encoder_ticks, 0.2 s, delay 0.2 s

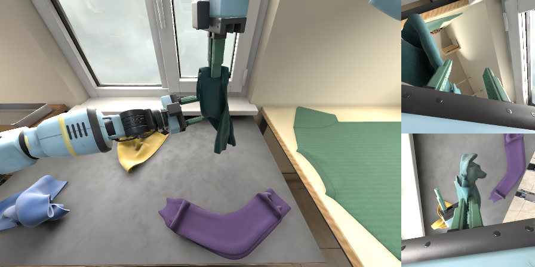R joints 158 5 -93 57 -63 107 122, 564 -32 505, 0 -1 -100, -92 -38 0, 6. L joints 120 39 -93 98 -142 -9 -168, 625 -5 367, 39 -92 0, 77 33 55, 59. Torso joints 255. Base. Head 0 43. Camera 242 0 608, 73 0 -68, 0 -100 0
3844,2108,984,2696,1334,3263,3440,6,3409,2487,987,3166,431,1941,141,59,255,0,0,2048,2047,2537

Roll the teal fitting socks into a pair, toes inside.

3845,2108,984,2696,1334,3263,3442,3,3409,2487,987,3166,431,1941,141,60,255,0,0,2048,2048,2538
